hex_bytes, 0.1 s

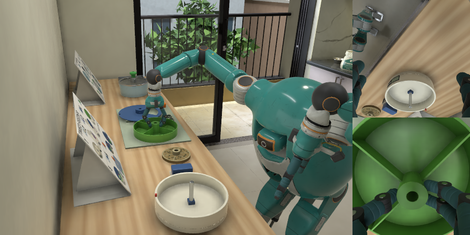R -99 617 1377, 0 100 0, 97 0 25, 33, tips 0 -25 145, 12 25 146, -12 24 146. L 290 452 668, -19 97 13, -58 -1 -82, 126, tips 0 75 145, 12 -74 147, -12 -74 147. Base. Camera 675, 0 39 92, 100 -1 0

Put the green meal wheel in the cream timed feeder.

800800800800800800DB08007B382780083381A80083381A800800800800800800000800800800800800800800800800800800800
